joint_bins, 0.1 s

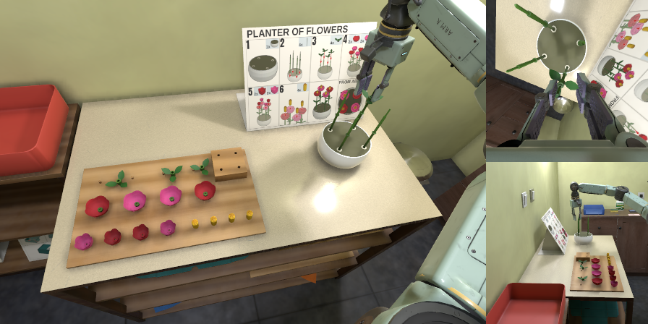R joints 40 112 -92 64 -73 103 -107, 828 -88 202, -6 -9 -99, 74 66 -10, 34. Torso joints 617. Base. Camera 229 197 629, 59 3 -81, 13 -99 6

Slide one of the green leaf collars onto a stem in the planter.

129 125 127 131 127 125 129 63 128 128 128 128
